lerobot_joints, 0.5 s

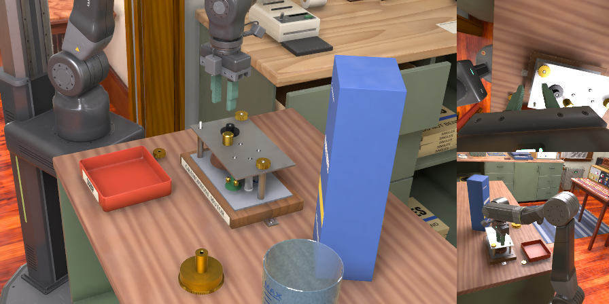R joints -10 23 80 0 77 108, 525 17 150, -1 0 -100, 99 -15 -1, 37. Torso joints 482. Base. Camera 1363 -1047 850, -52 68 -52, 78 63 3
{"j1.pos": -10.2, "j2.pos": 22.9, "j3.pos": 80.1, "j4.pos": 0.1, "j5.pos": 77.3, "j6.pos": 108.5, "grip.pos": 34, "t1.pos": 482.1, "forward.pos": 0.0, "left.pos": 0.0, "turn_left.pos": 0.0}

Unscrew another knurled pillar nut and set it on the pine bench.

{"j1.pos": -12.2, "j2.pos": 26.9, "j3.pos": 75.1, "j4.pos": 0.1, "j5.pos": 78.1, "j6.pos": 164.0, "grip.pos": 34, "t1.pos": 482.1, "forward.pos": 0.0, "left.pos": 0.0, "turn_left.pos": 0.0}
